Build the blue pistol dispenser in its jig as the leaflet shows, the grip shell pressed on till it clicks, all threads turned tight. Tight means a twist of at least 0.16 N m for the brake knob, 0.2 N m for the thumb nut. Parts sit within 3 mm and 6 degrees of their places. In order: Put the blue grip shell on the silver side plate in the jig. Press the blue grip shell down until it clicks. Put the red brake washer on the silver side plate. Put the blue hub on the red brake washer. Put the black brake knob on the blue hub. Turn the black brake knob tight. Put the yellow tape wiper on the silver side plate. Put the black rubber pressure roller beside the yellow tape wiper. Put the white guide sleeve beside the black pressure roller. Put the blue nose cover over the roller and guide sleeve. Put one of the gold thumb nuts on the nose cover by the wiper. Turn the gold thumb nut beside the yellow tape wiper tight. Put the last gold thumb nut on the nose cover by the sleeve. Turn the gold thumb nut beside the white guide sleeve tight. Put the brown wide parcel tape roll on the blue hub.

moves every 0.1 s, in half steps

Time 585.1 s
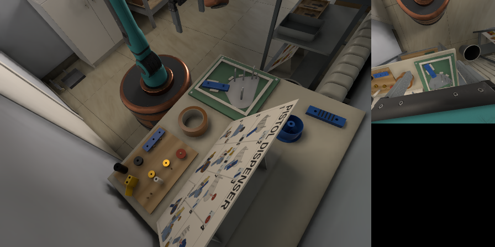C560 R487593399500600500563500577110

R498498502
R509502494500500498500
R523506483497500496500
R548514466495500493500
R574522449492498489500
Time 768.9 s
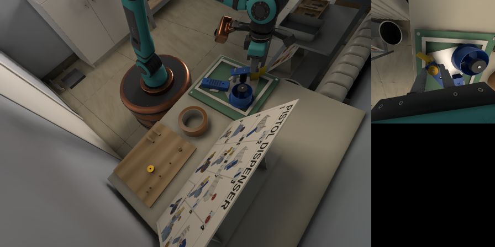C560 R540632374500600500462500408034

hold
hold
R498498500500476500500
R498498500500432500500
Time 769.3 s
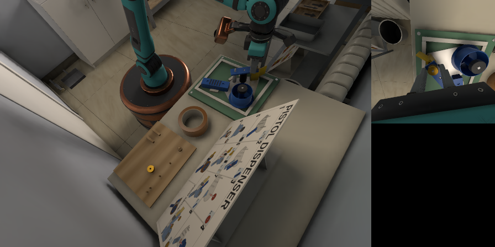C560 R540632374500600500467500406032

R498498500500390500500
R498496502500364500500
R498496502500356500500
R498496502500352500500
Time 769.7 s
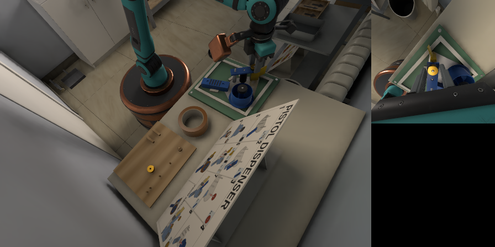C560 R540632374500600500539500408032

R498498500500352500500
R498498500500352500500
R498498500500352500500
R498498502500352500500
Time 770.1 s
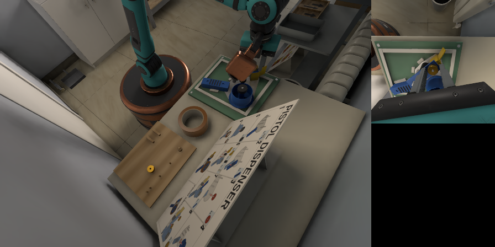C560 R540632374499600500594501467032

R498498502500354500500
R498498502502354498500
R498496500502354498500
R498496500502352498500
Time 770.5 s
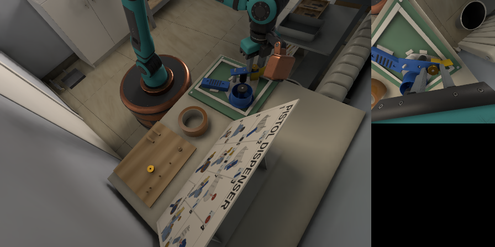C560 R540632374499600500588500547032

R498496500500352498500
R498498500500352500500
R498498500500354500500
R498498500502354500500
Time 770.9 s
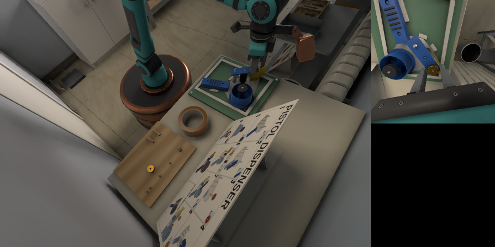C560 R540632374499600499524501597032

R498498500502354500500
R498498500502352500500
R498498502502352500500
R498498502502352500500
